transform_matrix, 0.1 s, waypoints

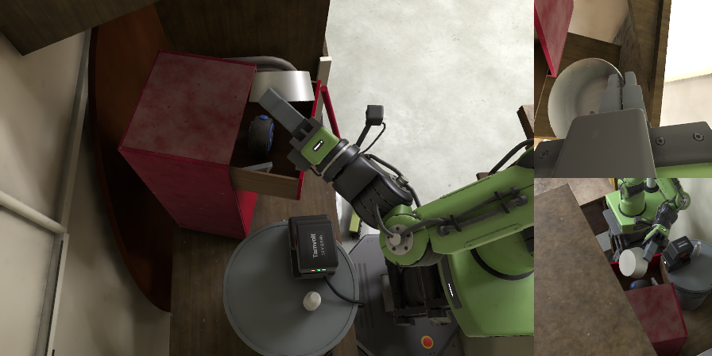R 517 -158 574, 69 -71 13, 25 41 88, 7. Camera 522 189 1063, 1 -41 -91, -100 3 -2
matrix: 0.680 0.252 0.689 0.517 0.570 0.409 -0.712 -0.158 -0.461 0.877 0.135 0.574; gripper: 0.007

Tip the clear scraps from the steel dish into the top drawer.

matrix: 0.681 0.252 0.688 0.517 0.570 0.408 -0.713 -0.158 -0.460 0.878 0.134 0.574; gripper: 0.000
